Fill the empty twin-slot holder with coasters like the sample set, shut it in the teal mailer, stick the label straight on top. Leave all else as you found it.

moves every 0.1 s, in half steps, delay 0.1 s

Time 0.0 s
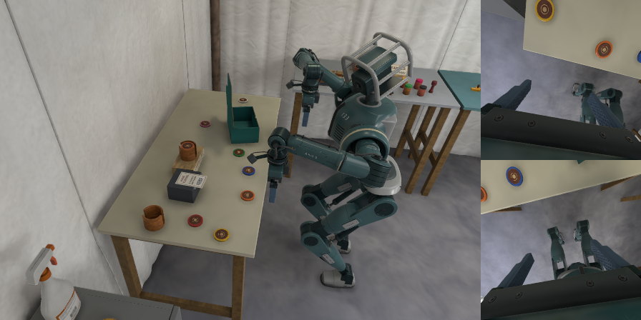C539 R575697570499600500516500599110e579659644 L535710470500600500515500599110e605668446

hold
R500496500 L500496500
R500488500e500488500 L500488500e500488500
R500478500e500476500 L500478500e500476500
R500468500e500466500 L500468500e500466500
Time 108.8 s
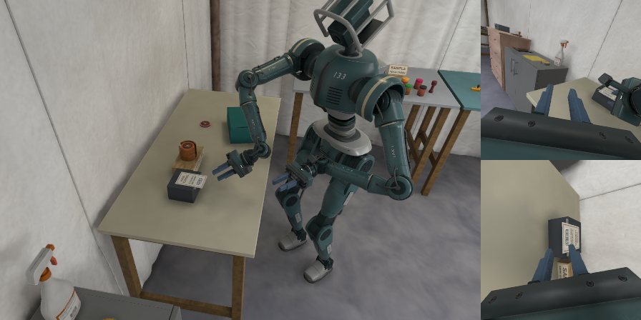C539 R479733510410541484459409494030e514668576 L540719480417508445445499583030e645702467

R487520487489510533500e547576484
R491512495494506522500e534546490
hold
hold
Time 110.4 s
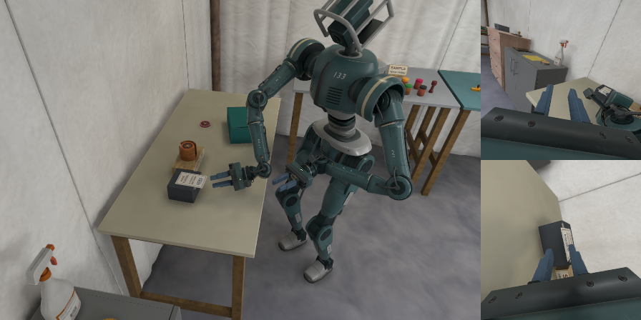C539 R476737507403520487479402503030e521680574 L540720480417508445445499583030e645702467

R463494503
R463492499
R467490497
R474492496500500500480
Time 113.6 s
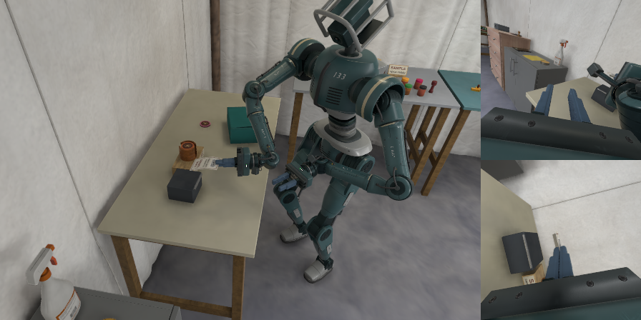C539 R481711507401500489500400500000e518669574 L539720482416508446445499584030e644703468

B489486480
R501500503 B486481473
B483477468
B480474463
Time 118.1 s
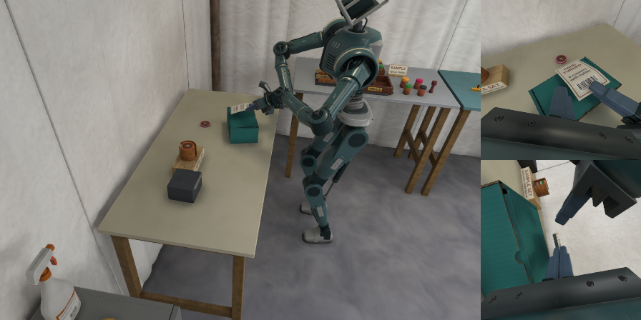C539 R518720633407500464500400500000e562677715 L511719618430565530559528575000e580676535

R511506489e505508508 L475500512468532466500
L475498512468532466500
L475496512468532468500
L477496510468532468500
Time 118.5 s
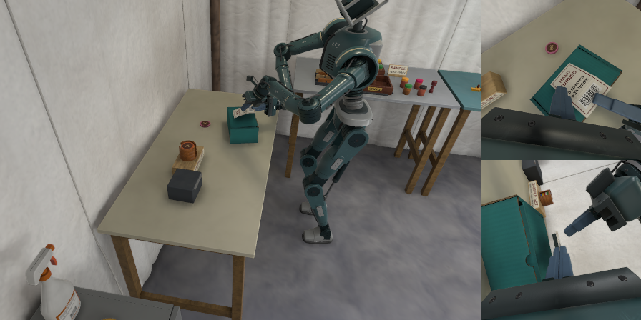C539 R520721631409500459500400500000e563678716 L506718620455586526581526553000e567667544

L477496510468532466500
L475494510468532466500
L474492508470532468500
L476492506470530470500
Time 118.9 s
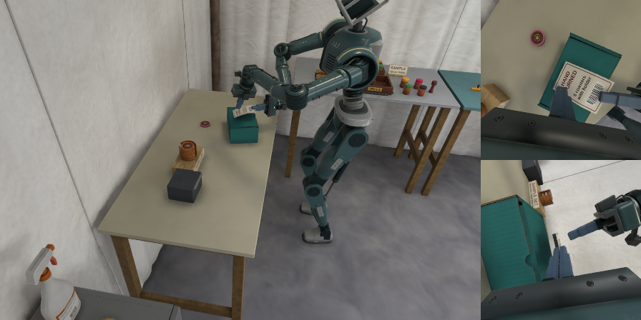C539 R520721631409500459500400500000e563678716 L501716623484598513595512527000e556661560

L482494503477522477500
L488496503485514487500
L494498500494506494500
L498498500498502498500
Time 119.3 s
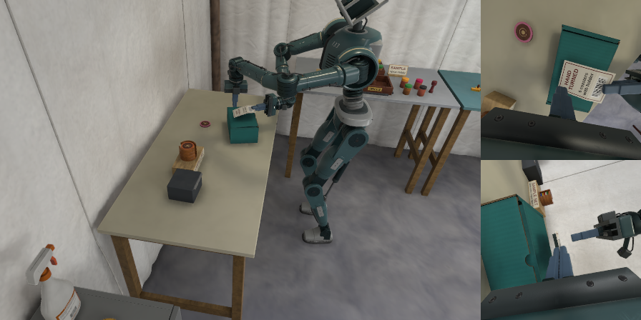C539 R520721631409500459500400500000e563678716 L498715624500600501599500512000e552658572

L500500498
hold
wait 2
R498500498
L498502498
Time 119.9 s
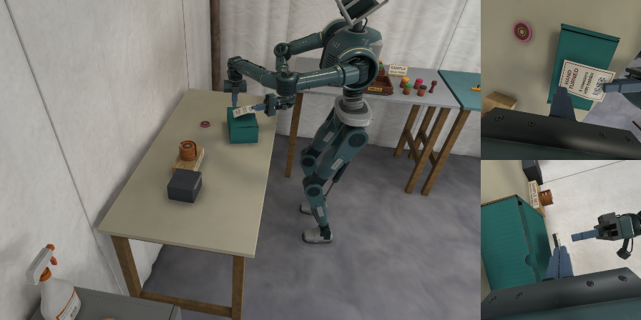C539 R520721631409500459500400500000e563678716 L497715623501600500599499512000e552658572

hold
hold
hold
R498510502 L502510506
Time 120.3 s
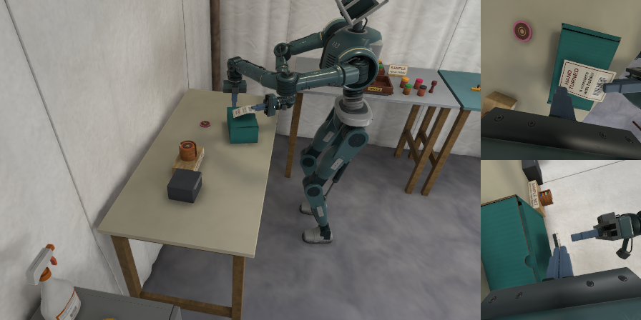C539 R520721631409500459500400500000e563678716 L497715623501600500599499512000e552658572

R494522502 L503524510
R494528502 L505534514
R496530500e512524501 L505540518
R500526500e514528503 L505540516
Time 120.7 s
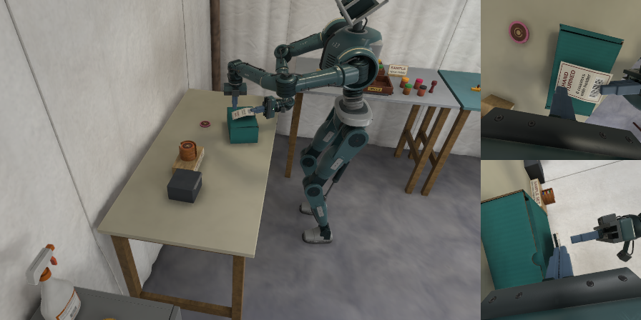C539 R519726631409500459500400500000e565682715 L498722626501600500599499512000e552661575

R500522502e512524505 L503538512
R500514502 L502534506
L500532504
L500532500
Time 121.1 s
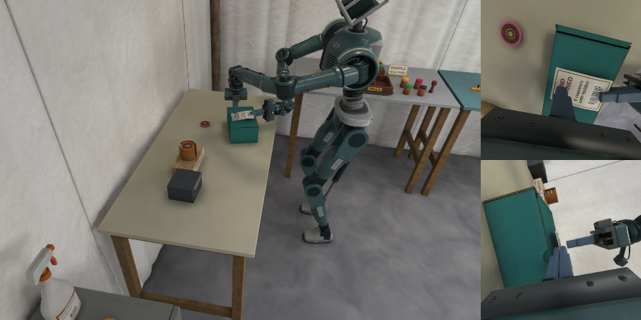C539 R519729631409500459500400500000e566685715 L499729628500600500599500512000e552665577

L500532500
R498500500 L498528500
L500522500
L500518500
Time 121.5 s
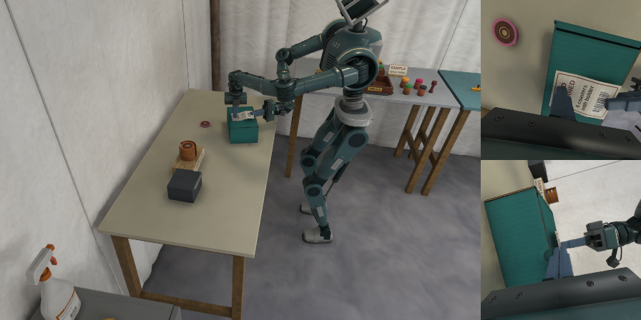C539 R519729632409500459500400500000e566685715 L498734628500600500599500512000e552667578

hold
hold
hold
R500498500
